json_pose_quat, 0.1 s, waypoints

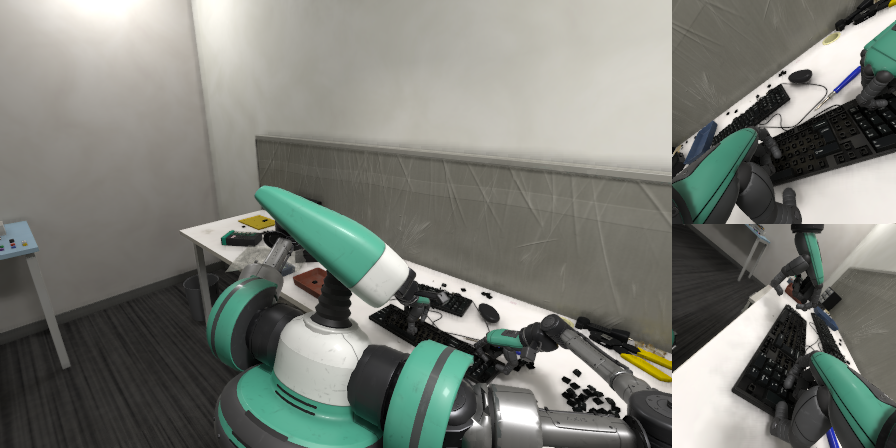R 538 -223 28, 5 14 -99, 27 95 15, 9, tips 17 29 106, 18 65 108, 7 43 74, -10 40 66, -21 39 59. L 512 -22 84, 0 0 -100, -100 0 0, 28, tips 16 -17 107, 16 -76 108, 6 -43 75, -10 -40 66, -22 -39 59. Base. Camera -323 -322 702, 77 54 -33, 57 -82 -1
{"right": {"position": [0.538, -0.223, 0.028], "rotation": [0.017, 0.139, 0.987, 0.073], "gripper": 0.009, "thumb": [0.017, 0.029, 0.106], "index": [0.018, 0.065, 0.108], "middle": [0.007, 0.043, 0.074], "ring": [-0.010, 0.040, 0.066], "little": [-0.021, 0.039, 0.059]}, "left": {"position": [0.512, -0.022, 0.084], "rotation": [0.001, 0.708, -0.706, -0.001], "gripper": 0.028, "thumb": [0.016, -0.017, 0.107], "index": [0.016, -0.076, 0.108], "middle": [0.006, -0.043, 0.075], "ring": [-0.010, -0.040, 0.066], "little": [-0.022, -0.039, 0.059]}, "base": [0.000, 0.000, 0.000]}

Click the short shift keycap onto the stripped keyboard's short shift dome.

{"right": {"position": [0.538, -0.211, 0.025], "rotation": [0.014, 0.138, 0.988, 0.068], "gripper": 0.010, "thumb": [0.017, 0.030, 0.106], "index": [0.018, 0.064, 0.108], "middle": [0.007, 0.043, 0.073], "ring": [-0.010, 0.040, 0.065], "little": [-0.022, 0.039, 0.059]}, "left": {"index": [0.017, -0.075, 0.108], "middle": [0.006, -0.043, 0.074], "little": [-0.021, -0.039, 0.058]}}
